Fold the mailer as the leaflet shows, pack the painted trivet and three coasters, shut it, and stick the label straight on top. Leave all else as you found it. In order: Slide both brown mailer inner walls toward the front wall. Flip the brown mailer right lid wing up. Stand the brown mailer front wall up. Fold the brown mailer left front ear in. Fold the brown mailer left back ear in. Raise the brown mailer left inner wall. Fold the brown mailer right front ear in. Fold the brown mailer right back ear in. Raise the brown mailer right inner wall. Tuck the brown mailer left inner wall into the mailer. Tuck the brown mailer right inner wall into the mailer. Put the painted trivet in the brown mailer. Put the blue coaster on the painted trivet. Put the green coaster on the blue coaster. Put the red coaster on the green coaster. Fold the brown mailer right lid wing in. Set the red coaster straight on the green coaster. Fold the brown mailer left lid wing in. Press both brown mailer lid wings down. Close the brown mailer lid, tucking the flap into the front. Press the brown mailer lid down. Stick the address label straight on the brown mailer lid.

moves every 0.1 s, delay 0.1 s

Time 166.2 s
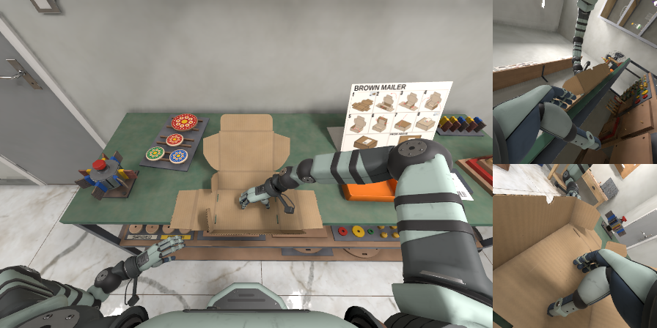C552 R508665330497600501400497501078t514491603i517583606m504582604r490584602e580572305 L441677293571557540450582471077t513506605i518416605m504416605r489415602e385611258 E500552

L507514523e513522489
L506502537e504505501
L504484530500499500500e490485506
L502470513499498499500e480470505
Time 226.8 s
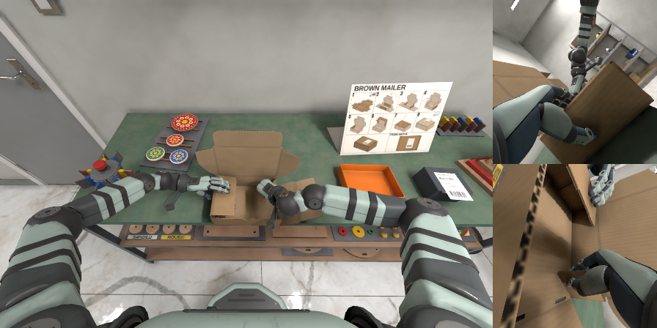C552 R520663341522591535429491570000t509536603i517544605m504546605r489548602e596602290 L476654337569572495428570503066t516495605i518418605m503416605r489415602e399602287 E500552

L509505508502502515500m500502500
L507505507502503515500t495489500
L506505505501503515500t494489500i499503500
L505506502502502515500r500499500
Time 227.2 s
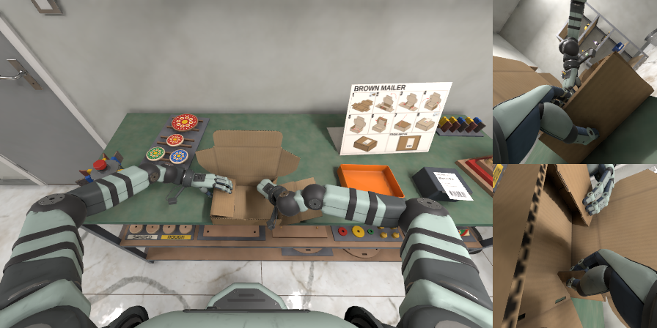C552 R520663342522591535429491570000t509536603i517544605m504546605r489548602e596602290 L477656339555583495417555507064t518496604i518420605m503418605r489417603e402596292 E500552

L504505501502502514500
L503505501502503513500e508491508
L503505501502503513500t496493500i500504501
L502505501502502513500
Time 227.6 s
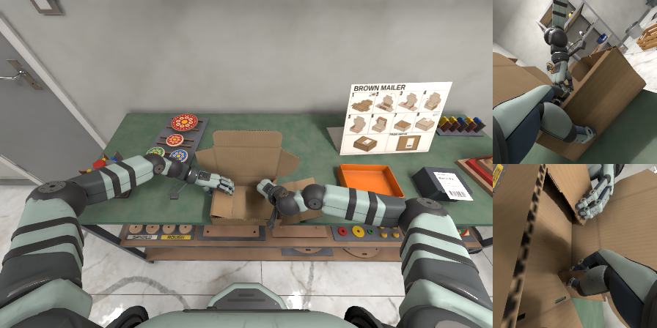C552 R519663341522591535429491570000t509536603i517544605m504546605r489548602e596602290 L477658339537593495408538510060t516492605i518421605m503418605r489416603e404591296 E500552

L502504501502502514500
L501504501502503514500t498494499i500506500m500502500
L500504500502503513500
L500503500501502510500t499495499m500503500
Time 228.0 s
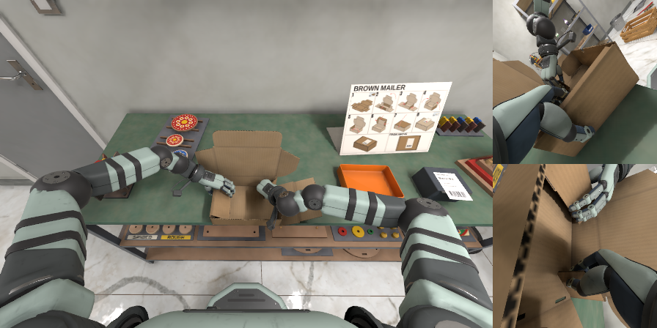C552 R519663341522591535429491570000t509536603i517544605m504546605r489548602e595602290 L476660340520598497403520514056t514489605i518423605m503418605r489416603e407586299 E500552

L500502500501502505500t500494499i500505500m500503500
L500501500500502502500t500492499i500506500m500504500
Lt500491499i500507500m500504500
Lt500490499i500507500m500504500
